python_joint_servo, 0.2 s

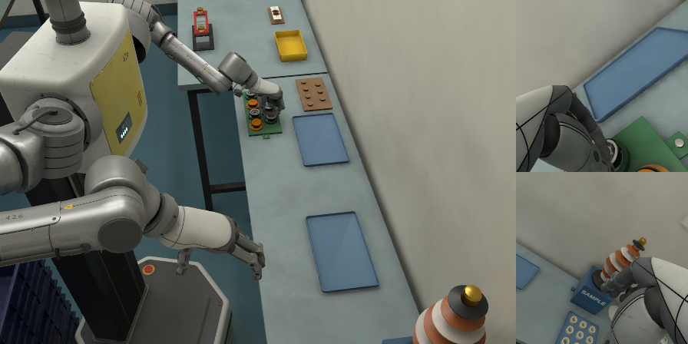R joints 78 122 -72 131 -82 46 -158, 418 -378 1241, 5 1 -100, 98 18 5, 104, tips 9 -10 133, 25 112 135, 7 113 135, -11 113 131. L joints -30 60 -15 116 4 -38 63, 373 517 831, 6 2 -100, -97 -24 -6, 0, tips 19 -44 121, 20 -56 122, 7 -48 73, -11 -45 65. Torso joints 836. Base. Camera 577 -823 1920, -14 69 -71, 99 16 -3
right.servo_j([1.354, 2.138, -1.262, 2.287, -1.436, 0.811, -2.766])
right.gripper.move(0.104)
right.move_thumb(0.009, -0.010, 0.133)
right.move_index(0.025, 0.112, 0.135)
right.move_middle(0.007, 0.113, 0.135)
right.move_ring(-0.011, 0.113, 0.131)
left.servo_j([-0.528, 1.041, -0.256, 2.017, 0.075, -0.657, 1.094])
left.gripper.move(0.000)
left.move_thumb(0.019, -0.044, 0.121)
left.move_index(0.020, -0.056, 0.122)
left.move_middle(0.007, -0.048, 0.073)
left.move_ring(-0.011, -0.045, 0.065)
torso.move(0.836)
base.move(0.000, 0.000, 0.000)

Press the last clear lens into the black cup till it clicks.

right.servo_j([1.355, 2.128, -1.254, 2.286, -1.441, 0.820, -2.755])
left.servo_j([-0.509, 1.007, -0.279, 1.968, 0.062, -0.636, 1.080])
left.move_thumb(0.020, -0.049, 0.120)
left.move_index(0.021, -0.052, 0.121)
left.move_middle(0.007, -0.048, 0.070)
left.move_ring(-0.011, -0.046, 0.063)
torso.move(0.835)
